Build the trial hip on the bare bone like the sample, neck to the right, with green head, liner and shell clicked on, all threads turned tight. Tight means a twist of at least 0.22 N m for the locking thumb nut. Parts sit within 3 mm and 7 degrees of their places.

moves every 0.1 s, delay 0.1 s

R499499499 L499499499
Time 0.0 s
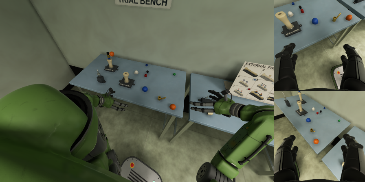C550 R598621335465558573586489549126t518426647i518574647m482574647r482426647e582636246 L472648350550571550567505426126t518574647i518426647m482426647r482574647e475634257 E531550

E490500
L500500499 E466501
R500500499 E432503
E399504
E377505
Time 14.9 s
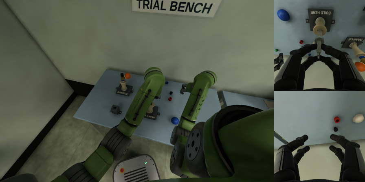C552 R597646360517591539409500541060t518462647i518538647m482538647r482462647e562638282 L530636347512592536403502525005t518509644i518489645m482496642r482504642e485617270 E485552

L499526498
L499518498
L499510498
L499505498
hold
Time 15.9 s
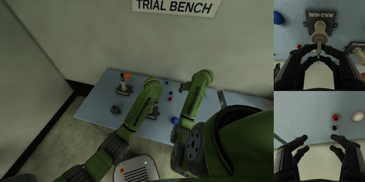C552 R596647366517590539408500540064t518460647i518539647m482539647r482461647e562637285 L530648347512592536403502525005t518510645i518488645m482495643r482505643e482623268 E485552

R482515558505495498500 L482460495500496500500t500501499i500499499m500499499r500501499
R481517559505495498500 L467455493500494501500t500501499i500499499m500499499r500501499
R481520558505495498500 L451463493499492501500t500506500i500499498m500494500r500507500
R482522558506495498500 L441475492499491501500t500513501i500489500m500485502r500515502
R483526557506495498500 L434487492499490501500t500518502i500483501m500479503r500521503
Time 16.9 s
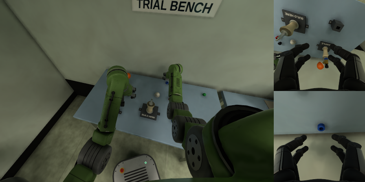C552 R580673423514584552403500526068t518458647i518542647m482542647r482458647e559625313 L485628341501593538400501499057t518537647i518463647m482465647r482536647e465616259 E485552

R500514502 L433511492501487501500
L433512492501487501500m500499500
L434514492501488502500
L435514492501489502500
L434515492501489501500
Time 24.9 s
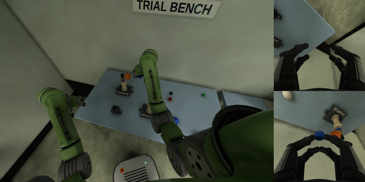C552 R509624385485583554404500473022t518482646i518520646m482506642r482494642e537624297 L406646332482591538410500457059t518538647i518463647m482462647r482538646e446630249 E485552

hold
B497499500
B486497500
B471494500
B457492500
B447489501
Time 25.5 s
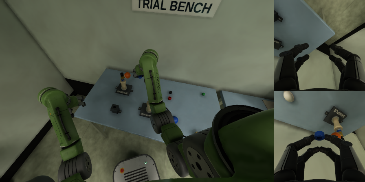C552 R510625384485583554404500473022t518482646i518520646m482506642r482494642e538624294 L407647331482591538410500457059t518538647i518463647m482462647r482538646e447629245 E485552

B441488501
B441488500
B445489500
B455491500
B468493500
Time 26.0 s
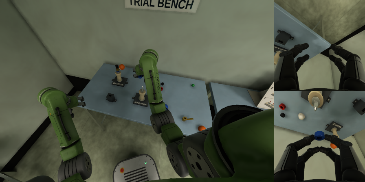C551 R509623386485582555404500473022t518482646i518520646m482506642r482494642e536624299 L406646333482590539410500457059t518538647i518463647m482462647r482538646e445630251 E485552

R498502503 B484497500
hold
hold
hold
hold
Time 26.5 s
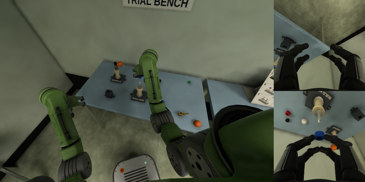C552 R509624386485583554404500473022t518482646i518520646m482506642r482494642e536624298 L406646333482591538410500457059t518538647i518463647m482462647r482538646e445630250 E485552

hold
hold
hold
hold
hold
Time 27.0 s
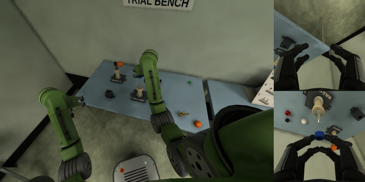C552 R509624385485583554404500473022t518482646i518520646m482506642r482494642e536624298 L406646333482590539410500457059t518538647i518463647m482462647r482538646e445630250 E485552

R500509502
R501517502
R502521500
R502519499500500500500
R501512499
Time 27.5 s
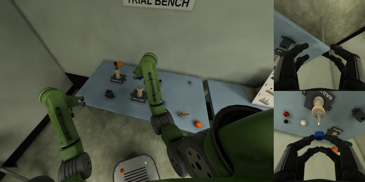C552 R509630386485583554404500473022t518482646i518520646m482506642r482494642e538627295 L406646332482591538410500457059t518538647i518463647m482462647r482538646e446630249 E485552

hold
hold
hold
hold
hold
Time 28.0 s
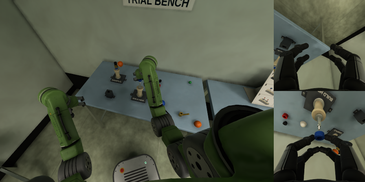C552 R509633386485583554404500473022t518482646i518520646m482506642r482494642e538628295 L406646332482591538410500457059t518538647i518463647m482462647r482538646e446630249 E485552

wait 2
R501510499501500500500
R502520498
R502527498501500499500
R501526499
R500527499
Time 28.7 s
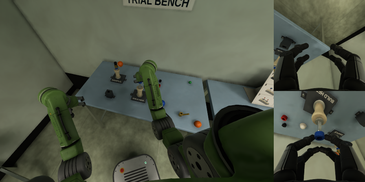C552 R510640386485582555404501473022t518482646i518520646m482506642r482494642e539632291 L406646332482591538410500457059t518538647i518463647m482462647r482538646e446630249 E485552

R500524498
R500518498
R501511499
hold
R501501499
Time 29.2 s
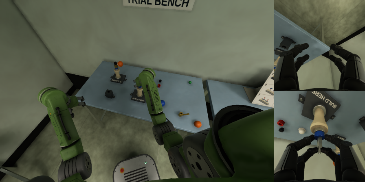C552 R510651386486582555404501473022t518482646i518520646m482506642r482494642e540636287 L406646333482591538410500457059t518538647i518463647m482462647r482538646e446630249 E485552

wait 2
R500500499t500509497i500487496m500495498r500505498
R500498499t501500500i500499500m500499500r500501500
R502488498t500499500i500501500m500501500r500499500
R505476495t500499500i500501500m500502500r500498500
R515464488499498500500t500498500i500502500m500502500r500498500
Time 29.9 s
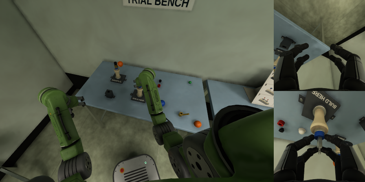C552 R510650386486582555404501473025t519480647i518521647m482507642r482493642e540635287 L406646333482591538410500457059t518538647i518463647m482462647r482538646e446630249 E485552

R528460480497497499500t500497500i500502500m500503500r500497500
R542470473496496498500t500492500i500508500m500514503r500486503
R551484468495495498500t500487500i500513500m500522504r500478504
R556499467495494498500t500483500i500517500m500526504r500474504
R557508467495494497500t500486500i500515500m500522502r500478502
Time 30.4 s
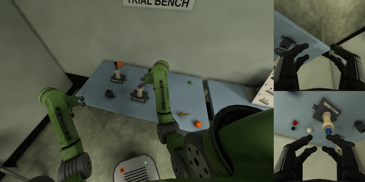C552 R526635376484585550405502468041t519472647i518529647m482519645r482481645e546631286 L406646332482591538410500457059t518538647i518463647m482462647r482538646e446630249 E485552

R556516467494494497500i500508500m500514501r500486501e517506478
R554521468494494497500m500508500r500492500e514506479
R553525469494494498500e512506479
R553527469494494498500e510505481
R552530470494494498500e508507484
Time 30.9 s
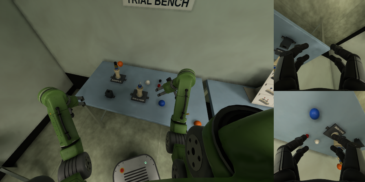C552 R554643360483590541410502457067t519458647i518542647m482541647r482459647e554634274 L406646333482591538410500457059t518538647i518463647m482462647r482538646e446630249 E485552

R550532471495494497500e506509488 Le500500501
R548536472495494498500
R546538474495495498500
R540541477496496498500
R533541482497497498500
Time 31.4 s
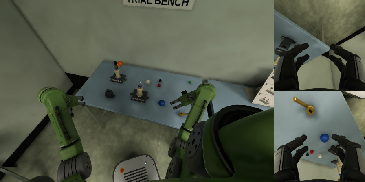C552 R580660345481593531415500447067t519458647i518542647m482542647r482458647e557638267 L406645333482591538410500457059t518538647i518463647m482462647r482538646e445629250 E485552

R519536489498498499500
R507527496
R501514499
hold
R499499500500500499500
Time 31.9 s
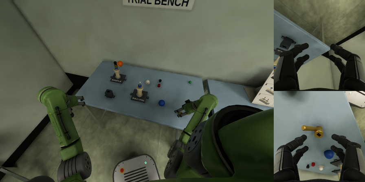C552 R589677341481594527417499445067t519458647i518542647m482542647r482458647e557642265 L406645333482591538410500457059t518538647i518463647m482462647r482538646e445629249 E485552

hold
R500499499
hold
hold
hold
R500507500t500506500i500495500m500494500r500506500
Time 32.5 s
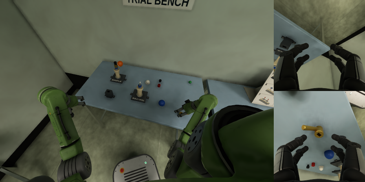C552 R589676341482595527417500445067t519458647i518542647m482542647r482458647e557643265 L406645333482591538410500457059t518538647i518463647m482462647r482538646e445629249 E485552

R500514500t500511500i500489500m500489500r500511500
R499516501t500512500i500488500m500488500r500512500
R499512500501500499500t500512500i500488500m500488500r500512500
R500506499t500513500i500487500m500488500r500512500
R500501499t500513500i500487500m500488500r500512500
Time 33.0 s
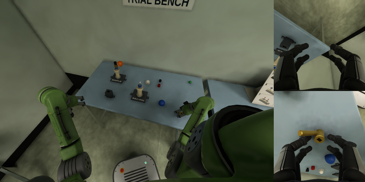C552 R589683341482595527417500444040t519473647i518529647m482528647r482472647e557644264 L406645333482591538410500457059t518538647i518463647m482462647r482538646e445629249 E485552

Rt500511500i500487500m500488500r500512500
Rt500506500i500494500m500494500r500506500
Rt500500499i500499499m500494500r500506500
R500498499t500514494i500479491m500484493r500516493
R498490500t500526487i500463480m500469483r500531483
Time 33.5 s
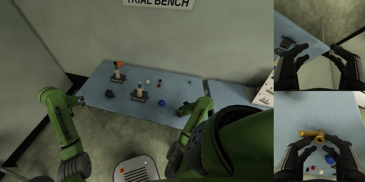C552 R589683341482595527417501445025t519481647i518522648m482515647r482485647e557644264 L406645333482591538410500457059t518538647i518463647m482462647r482538646e445629249 E485552

R494478502t500535481i500453470m500462473r500538473
R483466509t500534480i500453470m500470478r500530478
R472459515m500470479
R463457520i500452470r500529480
R459459523
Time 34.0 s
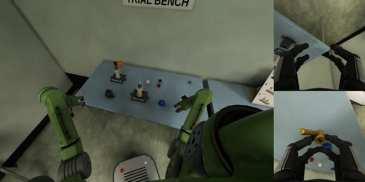C552 R581668346483595528417501445021t519484646i518520647m482505641r482495641e557641267 L406645333482591538410500457059t518538647i518463647m482462647r482538646e445629250 E485552

R457461525
R456464525
R454465525e494476521 Le500501500
R454466525
R453467526
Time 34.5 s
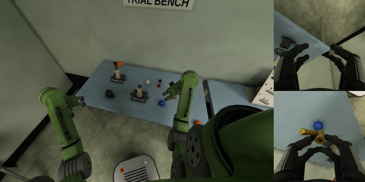C552 R557650359483595527417501445021t519484646i518520647m482505641r482495641e555633276 L406646333482591538410500457059t518538647i518463647m482462647r482538646e445630249 E485552

R453469526
R452469526
R451471527
R451474527
R451476527
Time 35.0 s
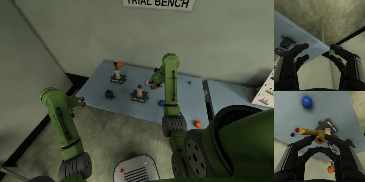C552 R532635373483595527417501445021t519484646i518520647m482505641r482495641e549621291 L406647333482591538410500457059t518538647i518463647m482462647r482538646e446630249 E485552

R451481527
R453487526
R464499520
R478509513
R491509505
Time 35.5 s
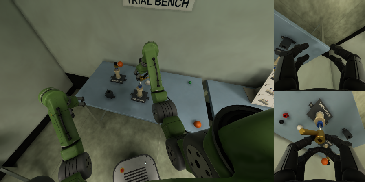C552 R510630385483595527417501444021t519484646i518520647m482505641r482495641e538612305 L406647332482591538410500457059t518538647i518463647m482462647r482538646e446630249 E485552

hold
hold
R502500499
hold
hold
